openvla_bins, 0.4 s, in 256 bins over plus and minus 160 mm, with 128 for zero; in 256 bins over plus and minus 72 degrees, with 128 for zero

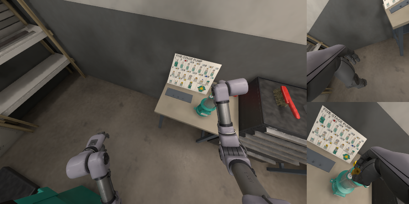R 413 -64 687, 0 47 88, 46 -78 42, 18, tips 15 30 124, 22 62 125, 5 63 125, -12 43 56, -28 40 51. L -286 251 615, -5 51 86, 12 86 -50, 60, tips 15 -10 125, 24 -84 126, 5 -84 125, -14 -85 122, -36 -84 109. Base. Camera 1643, 0 -49 -87

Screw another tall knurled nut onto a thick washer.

128 132 134 128 128 128 8 128 128 128 128 128 128 128 128 128 128 128 128 128 128 128 128 128 128 128 128 128 159 128 128 128 128 128 128 128 128 128 128 128 128 128 128 128 128 128 128
